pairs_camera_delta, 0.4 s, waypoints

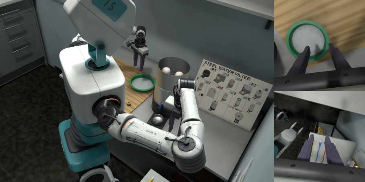R 170 177 1089, -5 75 66, 84 39 -38, 32. L 10 -166 1669, -5 75 66, -59 -56 58, 56. Base. Camera 1119, 5 -75 -66

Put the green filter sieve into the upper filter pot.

R: position x=+0 y=+0 z=+0 | L: position x=-22 y=+27 z=+62 rotation rx=+0.1 ry=-0.8 rz=-1.3 | base forward=+0 left=+0 turn_left=+0.0
